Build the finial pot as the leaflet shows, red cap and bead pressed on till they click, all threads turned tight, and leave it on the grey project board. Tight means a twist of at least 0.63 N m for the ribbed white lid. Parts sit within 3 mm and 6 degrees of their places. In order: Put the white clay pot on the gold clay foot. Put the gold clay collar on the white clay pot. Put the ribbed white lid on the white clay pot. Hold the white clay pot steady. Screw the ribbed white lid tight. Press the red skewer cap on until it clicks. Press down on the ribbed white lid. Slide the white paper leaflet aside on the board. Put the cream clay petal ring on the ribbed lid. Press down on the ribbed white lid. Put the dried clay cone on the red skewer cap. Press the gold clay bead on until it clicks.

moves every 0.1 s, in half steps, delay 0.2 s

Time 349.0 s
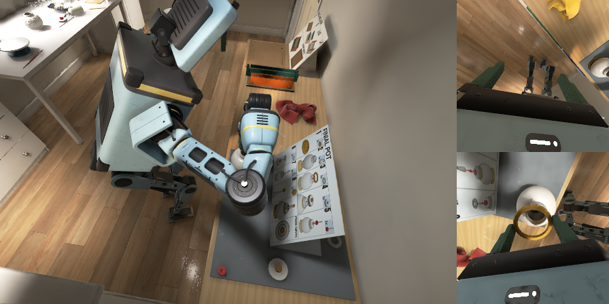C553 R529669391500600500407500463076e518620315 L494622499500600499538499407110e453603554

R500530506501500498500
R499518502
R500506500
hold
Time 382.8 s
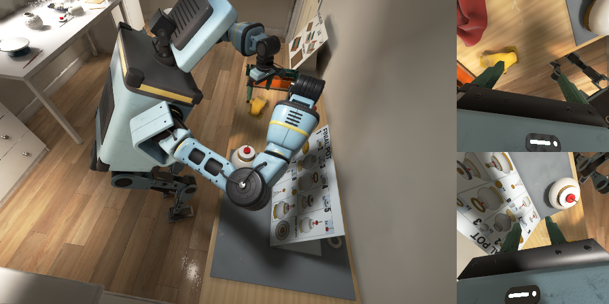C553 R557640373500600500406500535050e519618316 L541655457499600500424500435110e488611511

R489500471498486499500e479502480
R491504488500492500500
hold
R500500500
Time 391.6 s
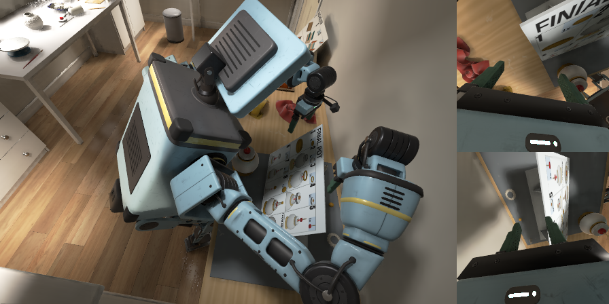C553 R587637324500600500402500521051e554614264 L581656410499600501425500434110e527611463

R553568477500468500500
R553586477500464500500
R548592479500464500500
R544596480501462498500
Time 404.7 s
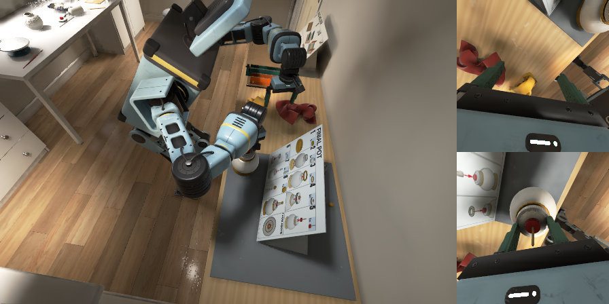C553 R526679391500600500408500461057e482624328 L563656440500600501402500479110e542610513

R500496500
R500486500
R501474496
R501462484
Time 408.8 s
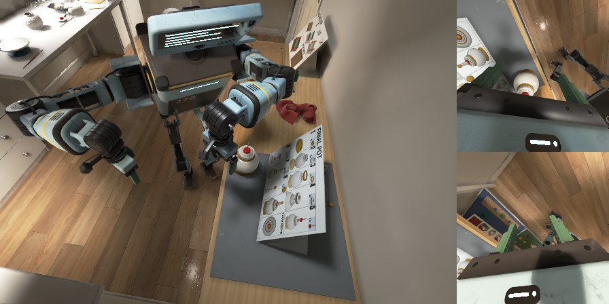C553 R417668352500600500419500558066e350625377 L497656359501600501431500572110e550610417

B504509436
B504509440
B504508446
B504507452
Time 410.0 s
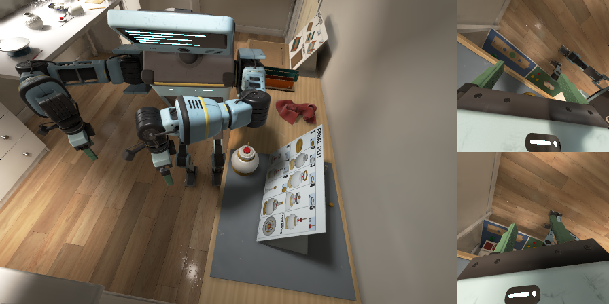C553 R378668376500600500449500586066e326625430 L455656351501600501465500594110e524610382

hold
hold
L516496500500498500460
L536490497500496500460
L560478481500492500460
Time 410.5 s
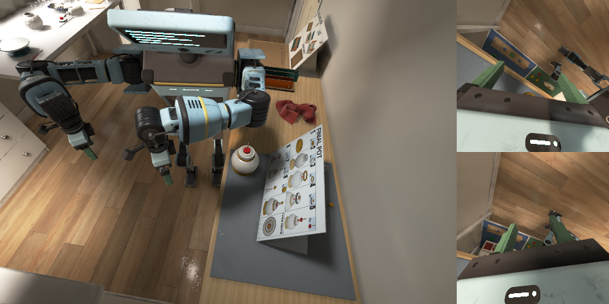C553 R378668377500600500449500586066e326625431 L455656351501600501465500594110e524610382

L575466465500490500460
L585460457500488500463e556484509
L589462458500486500500e554480511
L593464462500484500500
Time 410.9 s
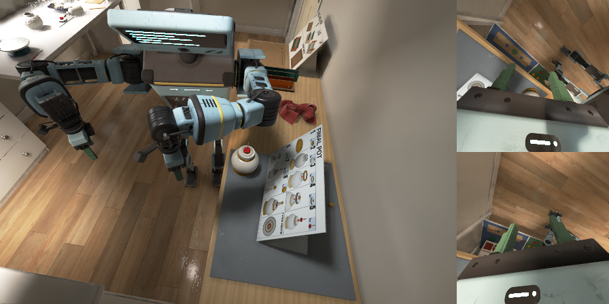C553 R379668377500600500449500586066e326625431 L467651347501600500460500592061e533609382

L597466468500484500500
L602468474500484500500
L602472478500482500500
L602474484500480500500e560490523
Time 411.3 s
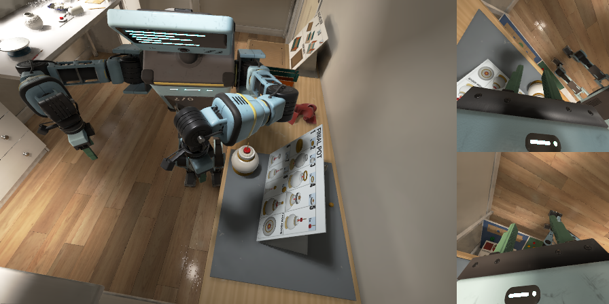C553 R378668377500600500449500586066e326625431 L487643339501600501450500587039e546606385

L604478488500480498500e560490527
L606480494500480498500e561492529
L606482498500480500500
L606486502500478500500
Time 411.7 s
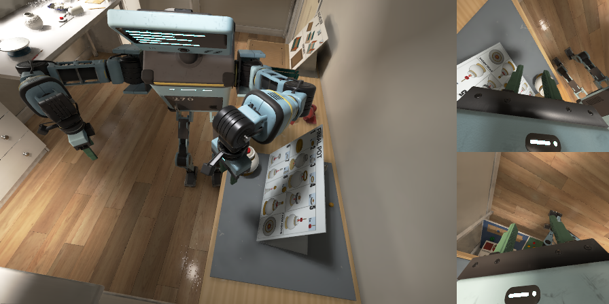C553 R378668377500600500449500586066e326625431 L510637335500600500438500578039e560604390

L606488506500478500500
L606490510500478500500
L606494516500476500500e557502539
L606498518500474498500e555504543
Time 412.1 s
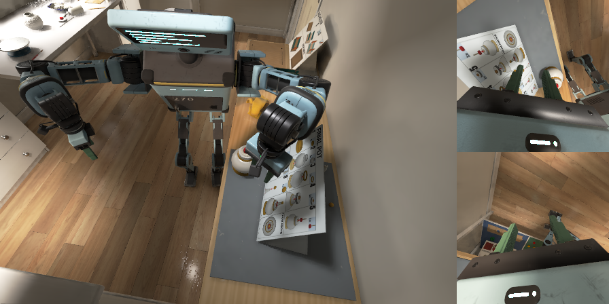C553 R378668377500600500449500586066e326625431 L534634336500600500426500567039e573605396

L606498522500474500500e553510543
L604504526500474500500e551512543
L603506528500472500500e549514547
L601510532500472500500e547516549
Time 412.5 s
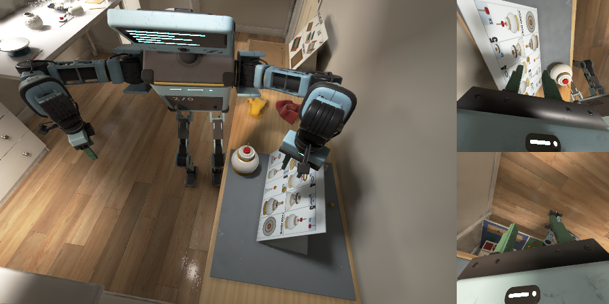C553 R378668377500600500449500586066e326625431 L557633340500600500415500552039e585607406

L601516536500470498500e545518549
L597522542502470498500e543522551
L593526546500470500500e543524557
L589532548500468500500
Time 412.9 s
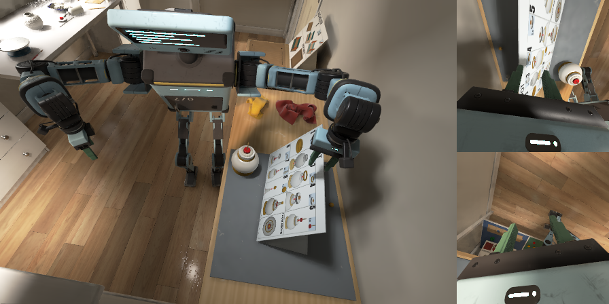C553 R378668377500600500449500586066e326625431 L580635347500600500405500532039e596610416

L585538553500468500500
L579548555500466500500
L573554557500466500500
L563562559500466500500
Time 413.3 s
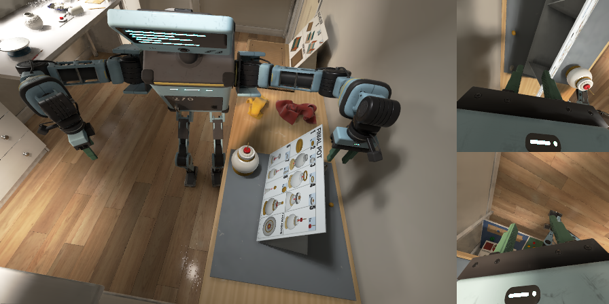C553 R378668377500600500449500586066e326625431 L599642358500600500400500509039e605617429

L555570559502464500500
L545576557502464500500
L535582555500464500500
L527586552500462500500
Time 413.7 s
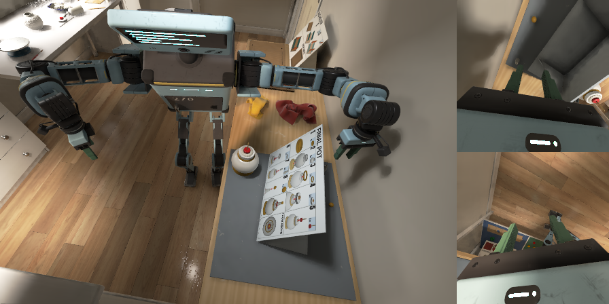C553 R379668377500600500449500586066e326625431 L614656371500600500402500482039e611625444

L523586546500462500500
L517588540500464500500
L513588536500464500500
L510582528500466500500
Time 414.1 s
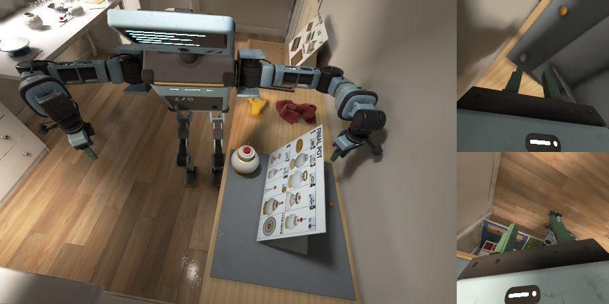C553 R378668377500600500449500586066e326625431 L620675382500600500411500455039e613632458

L508572522500470500500e498514524
Re498506498 L504556516500476500500e498514516
L504540510500484500500
L502520504498492500500
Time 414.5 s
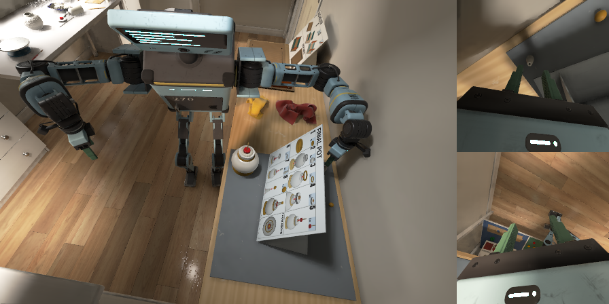C553 R378668377500600500449500586066e326626431 L623693389500600500425500434039e613636465

hold
hold
L500500500
L500502500
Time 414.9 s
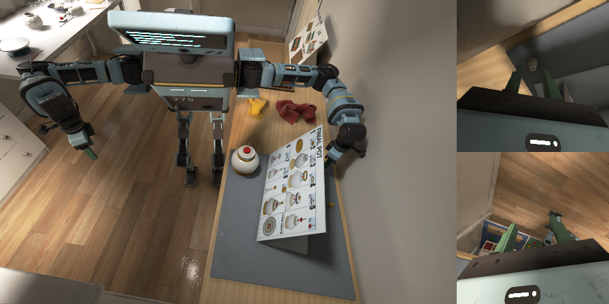C553 R378668377500600500449500586066e326626430 L623698391500600500430500428039e613637467

L502510498
L504520496
L504532498
L502538500
L500534500
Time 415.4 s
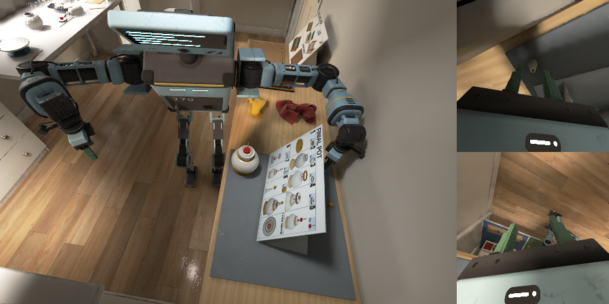C553 R378668377500600500449500586066e326626430 L624701390500600500430500428039e613636466

L500528500
L500518498
L500512500
L500506500
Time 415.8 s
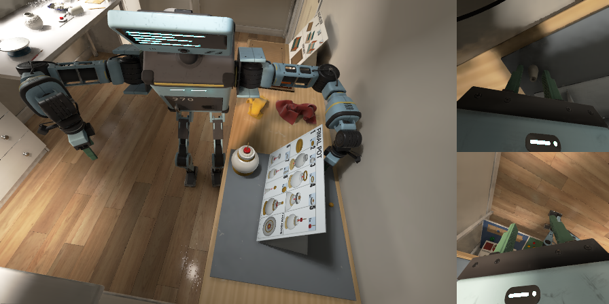C553 R378668377500600500449500586066e326626430 L624708390500600500430500428039e613637465

hold
hold
L500500500500500500478
hold
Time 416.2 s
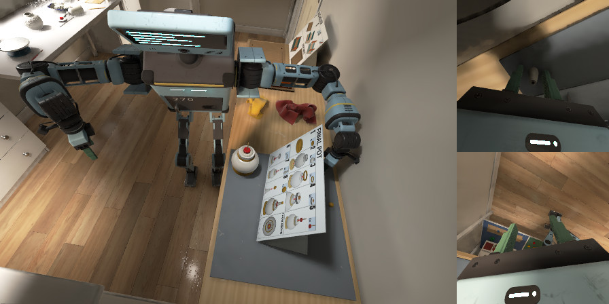C553 R378668377500600500449500586066e326626430 L624709390500600500430500429039e613637464

hold
hold
hold
hold
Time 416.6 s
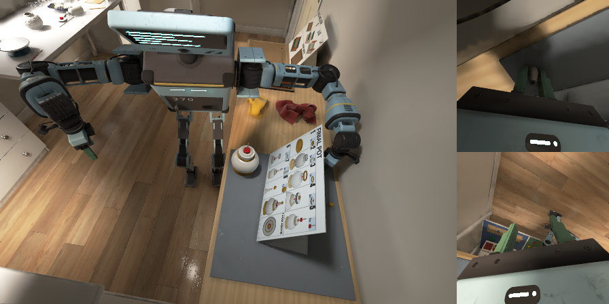C553 R378668377500600500449500586066e326626430 L624709390500600500430500429021e613637464

L500482500
L498462504
L498436514500506500500
L496414526500512500500
L497404536500514500500e495508536
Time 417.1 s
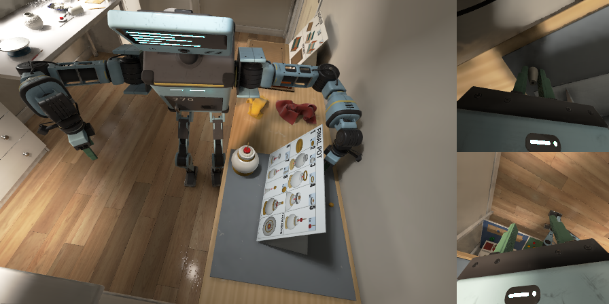C553 R378668377500600500449500586066e326626430 L624704391500600500430500429021e613636466

L497404544502514500500e495514536
L495406550502514502500
L491410554502514502500
L477416558502516500500e495498536
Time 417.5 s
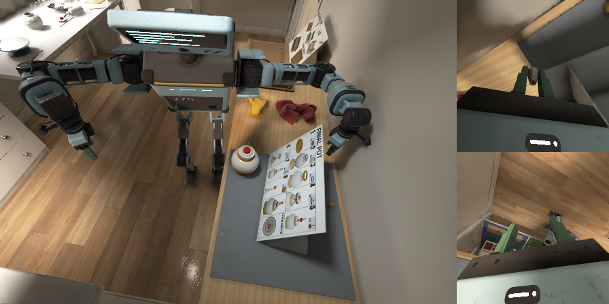C553 R378668377500600500449500586066e326626431 L623683399500600499423500437021e613638474

L461424561502516500500e493488542
Re502496500 L437438551502516500500e493484536
L417454539502516500500e494492522
L402472522502516500500e500502504
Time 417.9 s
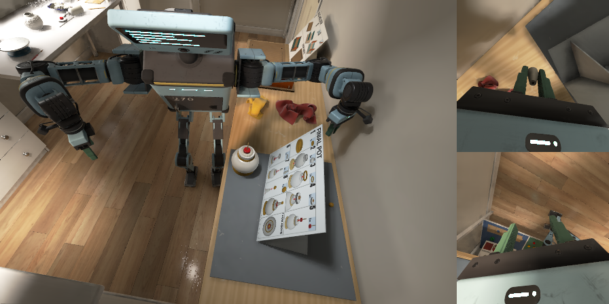C553 R378667377500600500449500586066e326626431 L616665411500600499416500446021e611638482

L396484506500516502500
L392494490502516502500
L392498480502516502500
L394500472500516502500
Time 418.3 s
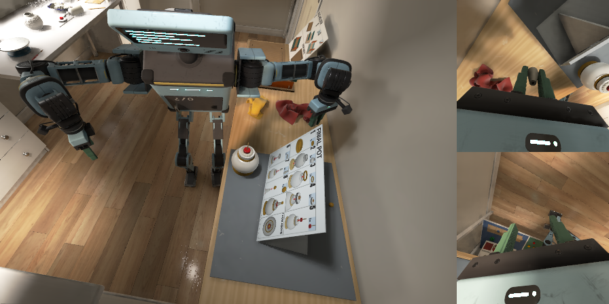C553 R379668377500600500449500586066e326625431 L592659414501600500409501458021e611636482

L395504466500516502500
L397504460500518502500
L399504456500518502500
L401502452500518502500
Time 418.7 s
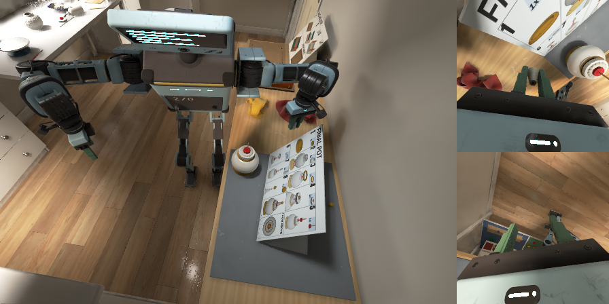C553 R378668377500600500449500586066e326625431 L573659408501600500405501468021e613632470

L401502450500518502500e480476378
L403502452500518502500e470472382
L403502454500518500500
L407502466500516500500
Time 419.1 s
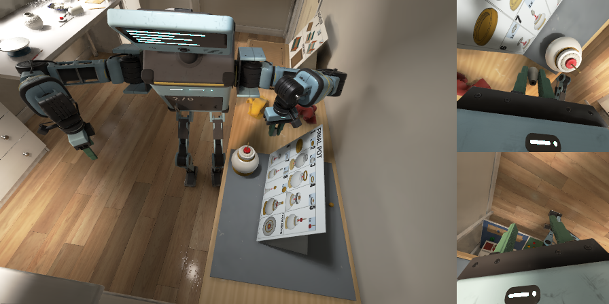C553 R379668377500600500449500586066e326625431 L551660398500600500402500481021e611628444

L416504479500516502500
L438504493500512502500
L462502501
L484502502500502500500
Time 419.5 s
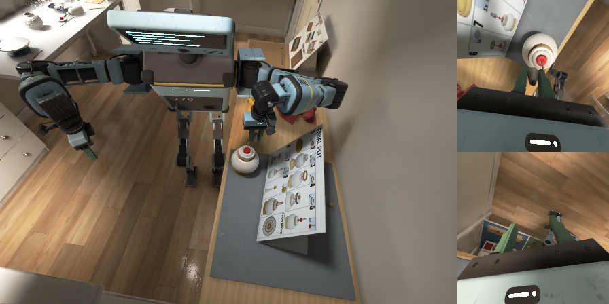C553 R378668377500600500449500586066e326626431 L532661391500600500400500493021e602623421

L496502502
hold
hold
L498502494
L498508488
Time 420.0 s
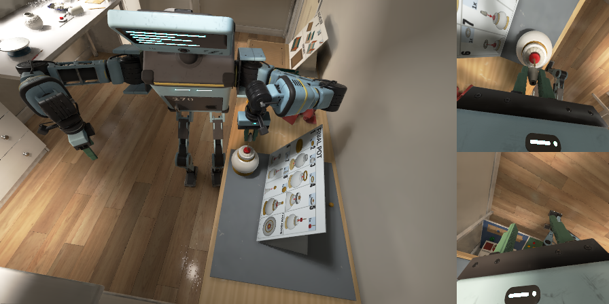C553 R379668377500600500449500586066e326626431 L528661392500600500400500495021e599622417

L498512490
L498514494
L498518498
L500520500
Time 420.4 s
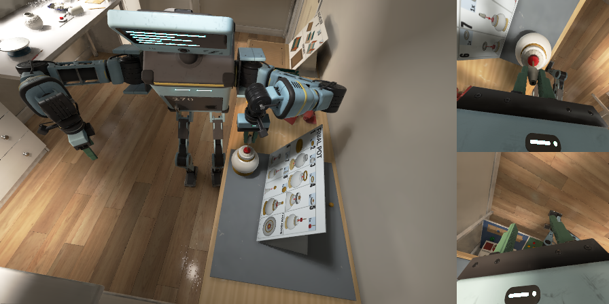C553 R378668377500600500449500586066e326626431 L528662390500600501400500495021e599623416

L502524500
L500528500
L500530500
L500530500
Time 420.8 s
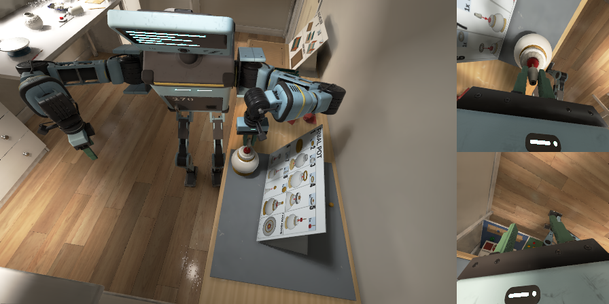C553 R378668377500600500449500586066e326626431 L528667390500600501400500495021e599625416

L500526500
L500520500
L500514500
L500508500
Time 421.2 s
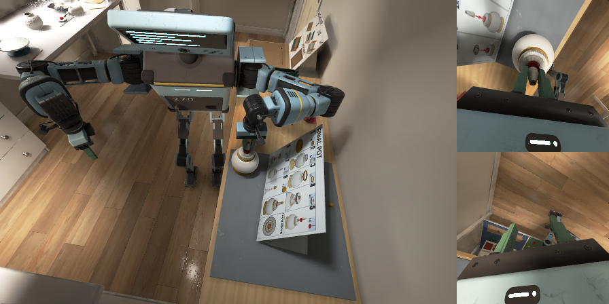C553 R378668377500600500449500586066e326626431 L528673390500600500400500495021e599628416

L500504500
hold
hold
L500500500500500500512
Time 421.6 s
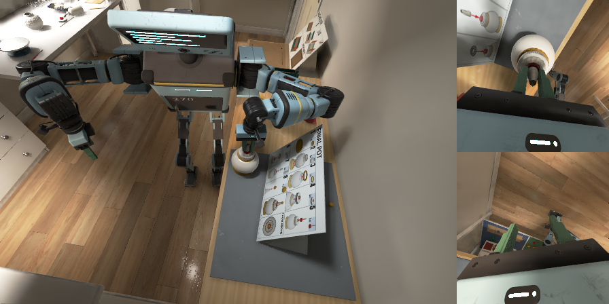C553 R378668377500600500449500586066e326626431 L528675390500600500400500495021e600629416

hold
hold
hold
L500498500e502494502
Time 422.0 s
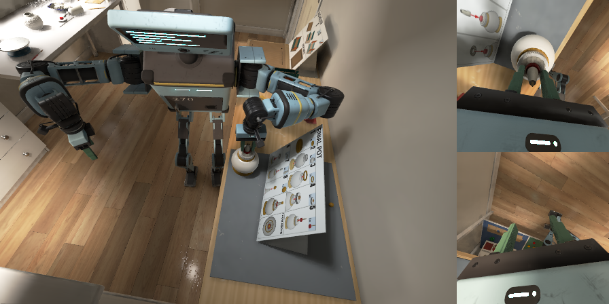C553 R378668377500600500449500586066e326626431 L528675390500600500400500495033e600629416

L500484500e502486502
L500466500
L500446500
L500428496498498500500
L504414488498496500500
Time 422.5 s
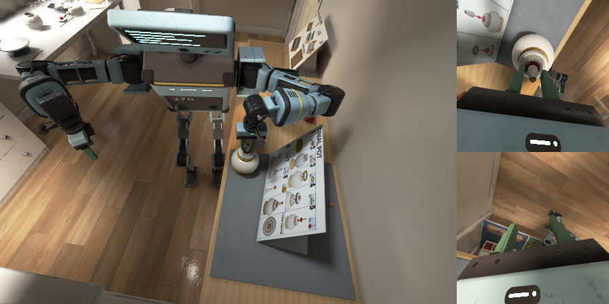C553 R379668377500600500449500586066e326625431 L528672390500600500400500495033e599627416

L512406478498494500503
L527412464498492500500e498464506
L545424451496490500500e502464516
L563442443496490500500e508472524
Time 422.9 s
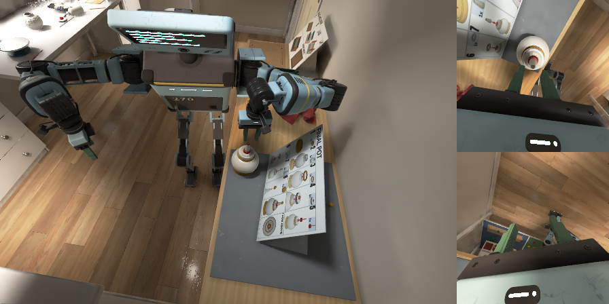C553 R378668377500600500449500586066e326625431 L529654387500600499400500492036e598620415

L575456441498492498500e510486522
L583466441496492498500
L587474442496490498500
L591480446496490498500
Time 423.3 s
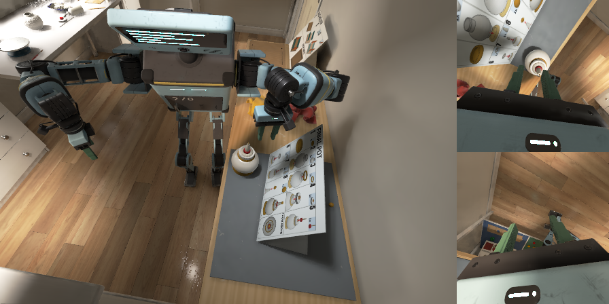C553 R378668377500600500449500586066e326625431 L542640375500600497401499485036e599614420

L593488448496492498500
L595494450496492498500
L597500452496490498500e506502510
L597506454496490498500
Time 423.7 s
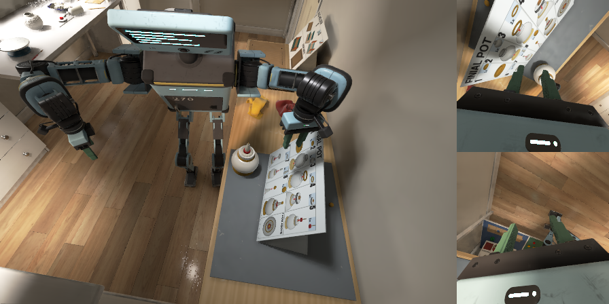C553 R378668377500600500449500586066e326625431 L562635364501600495402500478036e601616422

L599514456494490498500
L599524458496492498500
L597532462496492498500
L591544466496490498500
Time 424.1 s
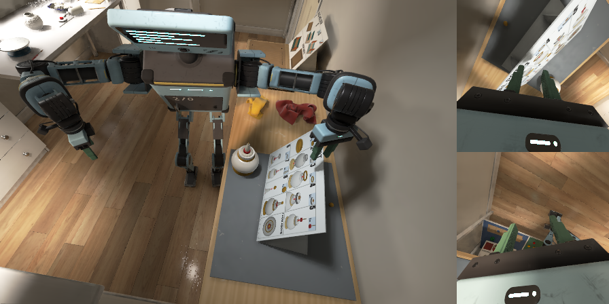C553 R378668377500600500449500586066e326625431 L583636354502600492404499471036e602617424

L588556472496490496500e506516508
L580570479496492496500e508518510
L570582485496492498500
L556594491496490498500
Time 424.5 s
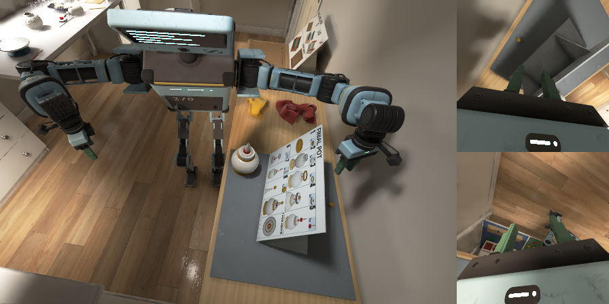C553 R378668377500600500449500586066e326625431 L603645347503600491406499465036e603620424

L544598495494490498500
L532602499496490498500
L522604502496490498500
L514606502496492498500
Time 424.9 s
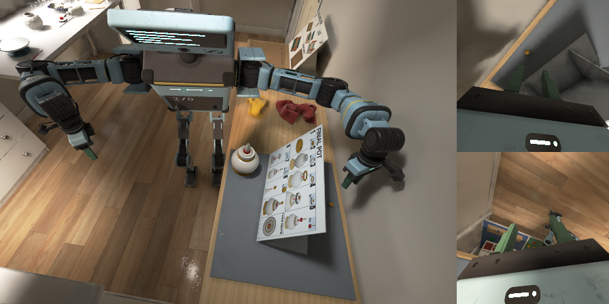C553 R379668377500600500449500586066e326625431 L616664345505599488409499459036e605627427

L510604502498492498500
L506594502498492498500
L502582502496492498500
L502562500
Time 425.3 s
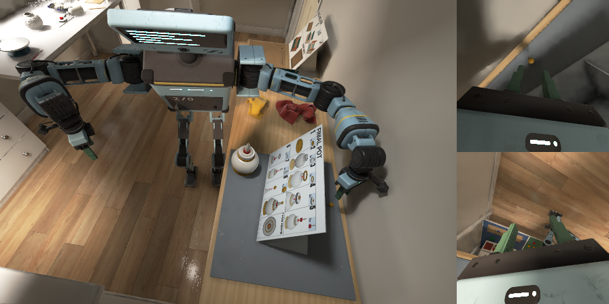C553 R379668377500600500449500586066e326625431 L620687346507599487412500453036e607634430

L500542500498496500500
L500520500
L500506500
hold
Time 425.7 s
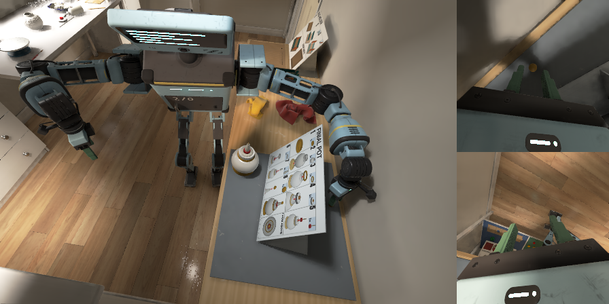C553 R379668377500600500449500586066e326625431 L620702346509598485414500449036e607638430

hold
L500510500
L498520498
L498526498e498500492
